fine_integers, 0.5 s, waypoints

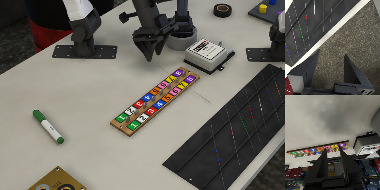R 153 -83 64, 28 35 -89, -78 62 -1, 37. L 398 294 108, -6 -2 -100, 3 100 -2, 75. Camera 1153 -34 818, -74 -6 -67, -6 100 -2
15339,-8318,6397,-11824,24359,2696,3710,39779,29400,10796,-418,-30780,246,7500

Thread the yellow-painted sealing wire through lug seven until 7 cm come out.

15064,-8397,10505,-11726,24200,2889,3710,39779,29390,10794,-422,-30779,247,7500
